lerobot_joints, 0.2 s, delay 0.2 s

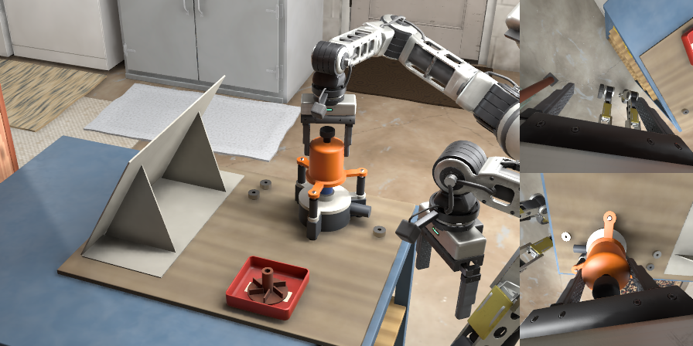R joints 126 61 -109 103 -71 98 -26, 413 -300 190, 0 0 -100, 92 -38 0, 72. L joints 128 44 -108 95 118 -97 49, 434 212 233, 0 0 -100, 0 -100 0, 110. Torso joints 349. Base. Camera 949 947 963, -25 -81 -52, -95 30 -1
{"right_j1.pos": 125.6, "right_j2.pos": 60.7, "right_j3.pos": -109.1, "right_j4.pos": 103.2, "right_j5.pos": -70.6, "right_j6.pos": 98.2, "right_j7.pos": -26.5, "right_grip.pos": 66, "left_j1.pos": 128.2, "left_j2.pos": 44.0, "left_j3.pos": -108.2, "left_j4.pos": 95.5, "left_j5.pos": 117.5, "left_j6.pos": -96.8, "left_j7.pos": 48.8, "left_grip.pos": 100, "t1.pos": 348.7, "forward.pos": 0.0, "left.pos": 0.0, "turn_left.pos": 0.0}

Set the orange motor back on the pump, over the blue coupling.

{"right_j1.pos": 124.8, "right_j2.pos": 61.2, "right_j3.pos": -109.3, "right_j4.pos": 104.0, "right_j5.pos": -71.2, "right_j6.pos": 97.4, "right_j7.pos": -26.2, "right_grip.pos": 57, "left_j1.pos": 128.2, "left_j2.pos": 44.1, "left_j3.pos": -108.2, "left_j4.pos": 95.6, "left_j5.pos": 117.5, "left_j6.pos": -96.8, "left_j7.pos": 48.9, "left_grip.pos": 100, "t1.pos": 348.8, "forward.pos": 0.1, "left.pos": 0.0, "turn_left.pos": 0.0}
